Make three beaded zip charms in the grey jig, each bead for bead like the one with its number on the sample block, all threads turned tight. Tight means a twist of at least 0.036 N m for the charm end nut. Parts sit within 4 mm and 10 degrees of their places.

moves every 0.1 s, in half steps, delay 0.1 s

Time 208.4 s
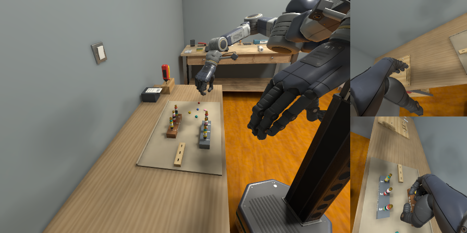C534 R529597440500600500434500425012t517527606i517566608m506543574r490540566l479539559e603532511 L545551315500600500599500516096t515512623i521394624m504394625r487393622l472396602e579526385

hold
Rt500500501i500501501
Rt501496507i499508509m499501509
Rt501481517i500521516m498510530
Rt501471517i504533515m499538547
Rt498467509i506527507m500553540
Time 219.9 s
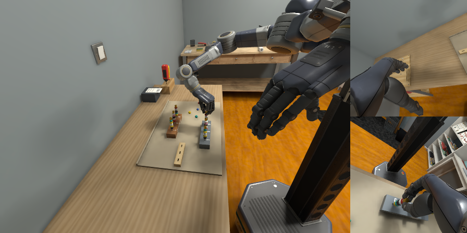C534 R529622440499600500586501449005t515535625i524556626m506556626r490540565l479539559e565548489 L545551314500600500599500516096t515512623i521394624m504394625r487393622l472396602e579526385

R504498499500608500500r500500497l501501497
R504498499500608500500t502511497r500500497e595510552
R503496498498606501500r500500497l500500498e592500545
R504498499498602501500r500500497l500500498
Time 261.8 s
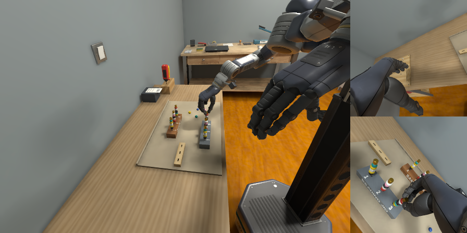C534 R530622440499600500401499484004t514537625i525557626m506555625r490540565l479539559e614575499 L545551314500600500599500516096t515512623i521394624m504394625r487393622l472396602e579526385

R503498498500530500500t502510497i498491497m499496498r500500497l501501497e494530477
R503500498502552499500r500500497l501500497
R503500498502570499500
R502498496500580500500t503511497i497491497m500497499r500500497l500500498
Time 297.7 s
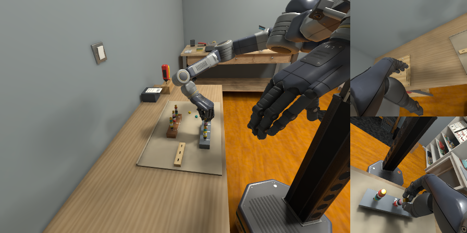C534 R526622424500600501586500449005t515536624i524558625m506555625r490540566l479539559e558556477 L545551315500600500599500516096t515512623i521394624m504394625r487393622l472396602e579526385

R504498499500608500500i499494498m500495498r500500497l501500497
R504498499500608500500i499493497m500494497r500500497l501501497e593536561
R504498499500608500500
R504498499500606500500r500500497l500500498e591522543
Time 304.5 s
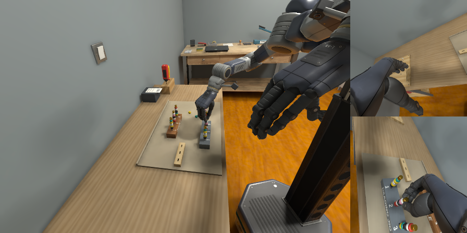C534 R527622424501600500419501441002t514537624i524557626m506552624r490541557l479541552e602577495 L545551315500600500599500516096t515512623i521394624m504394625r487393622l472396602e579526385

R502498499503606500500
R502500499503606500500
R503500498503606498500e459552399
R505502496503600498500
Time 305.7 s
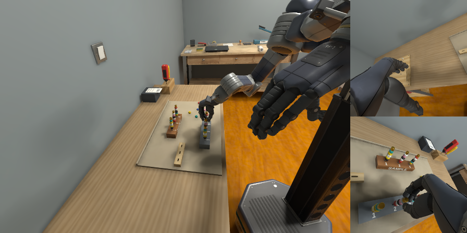C534 R527622423501600500437501577011t513533624i524561626m506556625r490541556l478542551e590598459 L545551314500600500599500516096t515512623i521394624m504394625r487393622l472396602e579526385

Rt501498500r500499505l501497504
R502498499501498502500m501503501l501499505
R502498499500486503500r500500502
R504500499500470503500t501500500i500499500r500500502l500500503
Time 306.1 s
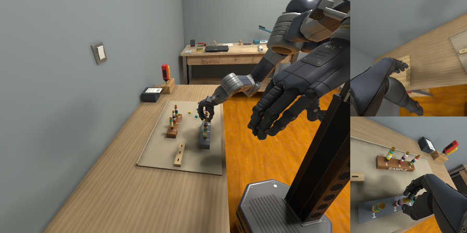C534 R527622423501600500435500576018t514530624i524564625m506563625r490540562l479539556e590598459 L545551314500600500599500516096t515512623i521394624m504394625r487393622l472396602e579526385

R504500502501446502500r500500502e545502534
R501498502500424500500r500500502l500500502e554494554
R501498502500414500500r500500502e552482568
R501498502500410500500r500500502
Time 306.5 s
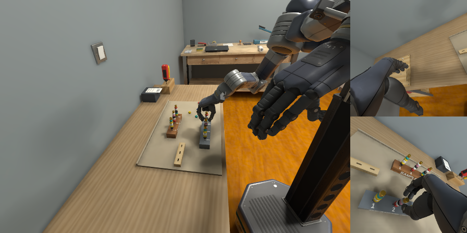C534 R527622423500600500408500539018t515530624i524563625m507563625r490540564l478539559e599598467 L545551314500600500599500516096t515512623i521394624m504394625r487393622l472396602e579526385

R501498502500410500500e525452588
R501498502500412500500
R501498502498422501500
R500498500497436500500
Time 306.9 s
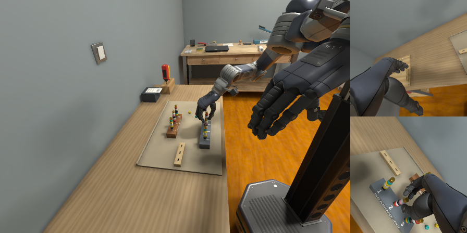C534 R527623424500600501404500473018t515530624i524563625m507563625r490540566l478539560e605589485 L545551315500600500599500516096t515512623i521394624m504394625r487393622l472396602e579526385

R502498499500462500500
hold
hold
Rt500503500i500496500m500495500
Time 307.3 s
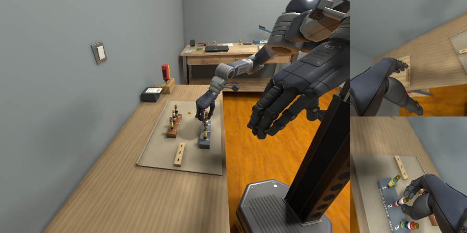C534 R527622424499600501413500451018t515530624i524563625m507563625r490540566l478539560e604581493 L545551315500600500599500516096t515512623i521394624m504394625r487393622l472396602e579526385

Rt500504500i500495500
Ri500495500m500494500
Rt500503501i500494500m500494500
Rt500503501i500495500m500494500
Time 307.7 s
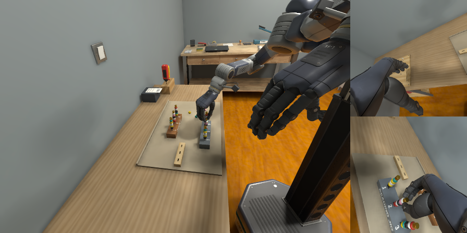C534 R527622424499600501413500451010t515534624i524559626m507558626r490540566l478539560e604581493 L545551315500600500599500516096t515512623i521394624m504394625r487393622l472396602e579526385

Rt500504500i499494500m500494500
Rt500504498i499498499m499498498
Rt501509496i499497498m499497497r500500498l501500498
R502500499t502514495i499495497m499495496r500500497
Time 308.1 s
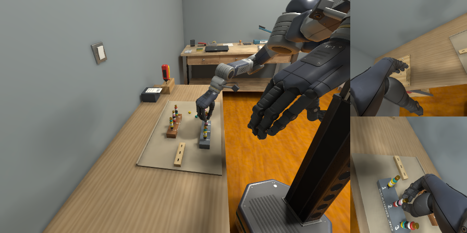C534 R526622424499600501413500451006t515534625i524555626m507554626r490540566l478539560e604581493 L545551314500600500599500516096t515512623i521394624m504394625r487393622l472396602e579526385

Rl501500497
R502498499500502500500i498493497r500500497
R503498498500520500500r500500497l501500498e501514487
R503498498500542500500m500496499l500500498
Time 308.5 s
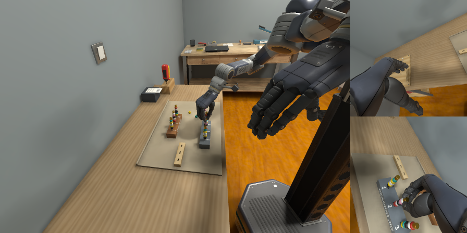C534 R526623424500600501411500454003t515537624i524556625m506553624r490540562l479539556e604581493 L545551315500600500599500516096t515512623i521394624m504394625r487393622l472396602e579526385

R505498496500564500500m500497499r500500497l500500498
R504498495500578500500
R502498496500584500500r500501497l500501498
R503498498500586500500e473546416
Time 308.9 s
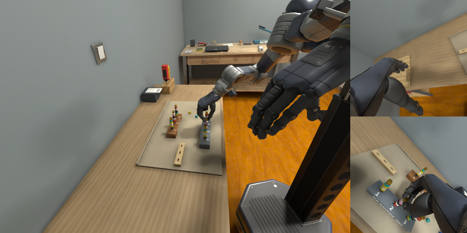C534 R527623424500600500400500495003t515537624i524556625m506553624r490540559l479539554e605592481 L545551315500600500599500516096t515512623i521394624m504394625r487393622l472396602e579526385

R503500498501586502500
R503500498503582500500r500501499l500501498e448518432
R505500496502566499500
R502498496500548500500
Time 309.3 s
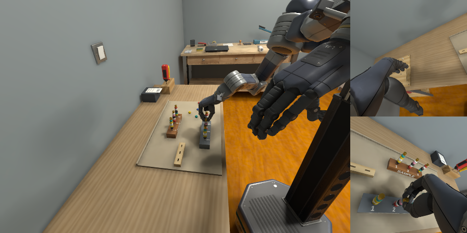C534 R527622423500600500421500561003t515537624i524556625m506553624r490541557l478541552e598600464 L545551314500600500599500516096t515512623i521394624m504394625r487393622l472396602e579526385

R503498498500534500500t501511497r499501499l500501499
R503498498500522500500
R502498499500510500500
hold
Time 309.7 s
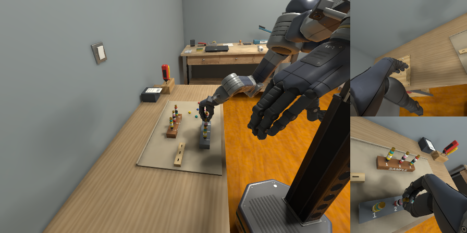C534 R527622423500600500437500577003t514537624i524556625m506553624r490542556l478542551e592599458 L545551314500600500599500516096t515512623i521394624m504394625r487393622l472396602e579526385

hold
Rt502508497i498494498m500498499r500501500
Rt501503499i499498499m500499500
Rt500499500i500501500m500501500r500499500
Rt500498500i500502500m500502500r500499500
Rt500497500i500503500m500504500
Rt500496500i500504500m500504500
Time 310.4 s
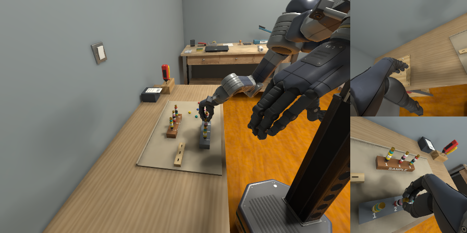C534 R527622423500600500437500577006t514535624i524558626m506554625r490542556l478542551e591599458 L545551314500600500599500516096t515512623i521394624m504394625r487393622l472396602e579526385

Rt501495500i500506500m500508500r500500503l501498503
Ri500504500r500499504l500499504
Rm500505501r500499508l501498506
Rl500499503
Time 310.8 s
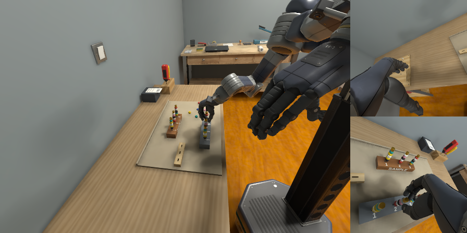C534 R527622423500600500437500577018t515530624i524564625m506562624r490541559l478541553e591599458 L545551314500600500599500516096t515512623i521394624m504394625r487393622l472396602e579526385

Rl500500502
Rr500500502l500500502
hold
Rr500500501
Rl501500501
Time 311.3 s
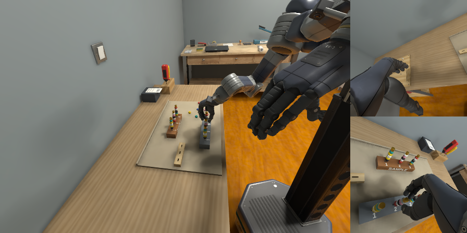C534 R527622423500600500437500577020t515529624i524564625m506564626r490540565l478540558e591599458 L545551314500600500599500516096t515512623i521394624m504394625r487393622l472396602e579526385

R503500500500498500500
R503500500500488500500
R504498502502472499500l500499501e520500520
R504498502502446499500
R502498503500422500500e559498551
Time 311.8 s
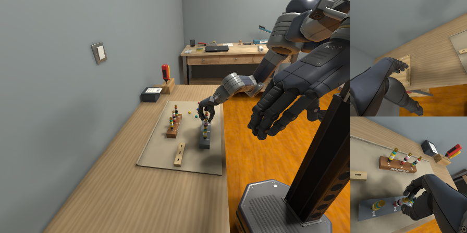C534 R527622423500600501429500570020t515529624i524564625m506564626r490540566l479540559e594599460 L545551314500600500599500516096t515512623i521394624m504394625r487393622l472396602e579526385

R501498502498414501500e555486569
R501498502500414500500
R503498500500422500500
R501498502498436501500e512456568
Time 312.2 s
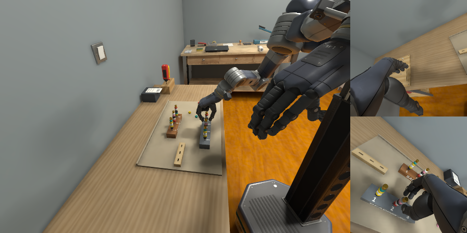C534 R527622424500600501401500515020t515529624i524564625m506564626r490540566l478539560e605597474 L545551314500600500599500516096t515512623i521394624m504394625r487393622l472396602e579526385

R500498500498462501500
hold
hold
Rt500503500i500496500m500495500
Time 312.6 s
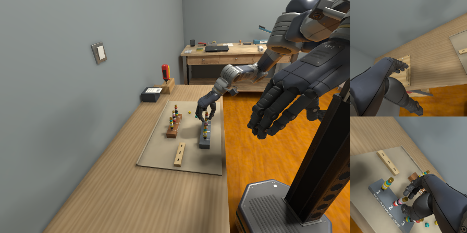C534 R527622424500600500401500484020t515529624i524564625m506564626r490540566l478539560e606590483 L545551315500600500599500516096t515512623i521394624m504394625r487393622l472396602e579526385

Rt500504500i500495500
Rt500504500i500495500m500494500
Rt500504500i500494500m500494500
Rt500504500i500494500m500494500
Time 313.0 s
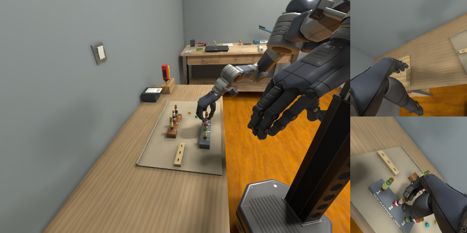C534 R527622424500600500401500485012t515533624i524560626m506559626r490540566l478539560e606591483 L545551314500600500599500516096t515512623i521394624m504394625r487393622l472396602e579526385

Ri500494500m500494500
Rt500501499i499498499m500499499
Rt501506498i498496498m500498498r500500499l501500499
Rt501509497r500500497l501500497
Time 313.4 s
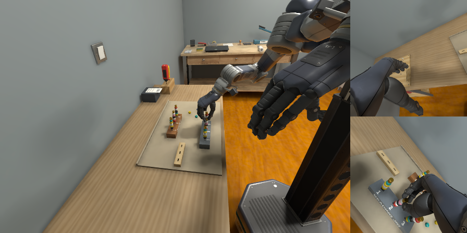C534 R527622424500600500401500485005t515534624i525556626m506553626r490540566l478539560e606591483 L545551314500600500599500516096t515512623i521394624m504394625r487393622l472396602e579526385

Rt501505499i499498499m500499500
R503500498500502500500t501506499i499496499m500499500r500500497l501500497
R503500498500520500500t501506498i499495498m500498499r500500497l501501497
R503498498500542500500t501507498
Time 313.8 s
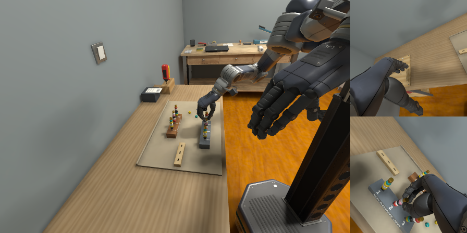C534 R527623424500600500401500485005t515535624i524557626m506554625r490540563l479539557e606591483 L545551315500600500599500516096t515512623i521394624m504394625r487393622l472396602e579526385

R503498498500562500500t502508498m500497498r500500497l500500498
R503498498502576499500r500501497l500500498
R505500496503582500500t503509497i499495498m500496498l500500498e457526427
R505500496501580502500t504509497i499493498r500501498l500501498
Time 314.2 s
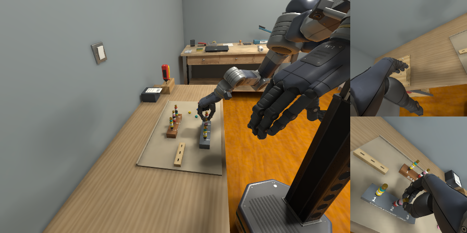C534 R527622424500600500404500529004t513536624i524556625m506554625r490540559l479539554e604599469 L545551314500600500599500516096t515512623i521394624m504394625r487393622l472396602e579526385

R503498498501566502500t505510497m500496498r500501498
R503500498502548499500i498491497m500495498l500501499
R502498499500532500500t505507498m500497499r500501499l500501499
R502498499500520500500t506505499i497492497m500498500r499501499
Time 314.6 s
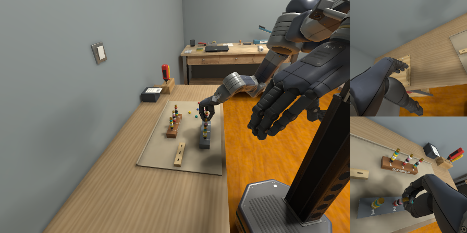C534 R527623424500600501430500571001t513538623i525557626m506552624r490542557l478541552e595600459 L545551314500600500599500516096t515512623i521394624m504394625r487393622l472396602e579526385

R502498499500510500500m500499500
Rl500501500
Rr500501499
hold
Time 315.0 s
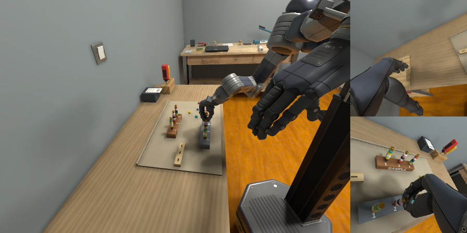C534 R527622423500600500437500578002t514537624i524557626m506551625r490543556l478542551e592600457 L545551314500600500599500516096t515512623i521394624m504394625r487393622l472396602e579526385

Rt504506498i498494498
Rt501502500i499498500m500499500
Rt500499500i500501500m500501500r500499500
Rt500498500i500502500m500502500
Rt500497500i500503499m500504500
Rt500496500i500504499m500505500
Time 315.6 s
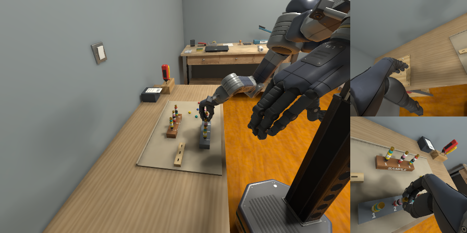C534 R527622423500600500437500578006t514535624i525559626m506553625r490542556l478542551e592600457 L545551314500600500599500516096t515512623i521394624m504394625r487393622l472396602e579526385

Rt501493500i499506499m500512500r500499502l500499501
Rt501496500i499504500m500509500r500498506l501497504
Rr500499505l501498506
Rl501499504
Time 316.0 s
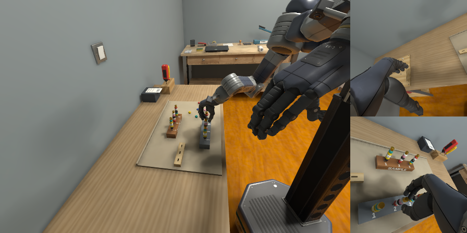C534 R527622423500600500437500578020t515529624i524565625m506563625r490541560l478540553e592600457 L545551314500600500599500516096t515512623i521394624m504394625r487393622l472396602e579526385

Rm500500501r500500502
Rm500500501r500500502l500500502
Rr500500502
Rr500500502
Rr500500502l500500502
R502496499r500500502
R502484499l501500501
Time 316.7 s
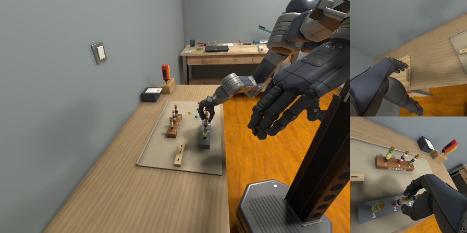C534 R527622423500600500437500578020t515529624i524565625m507564626r490541565l478539559e592600457 L545551314500600500599500516096t515512623i521394624m504394625r487393622l472396602e579526385

R501472494500496500500
R497472475500488500500e467486502
R493476456500480500500e459482498
R492486444500474500500
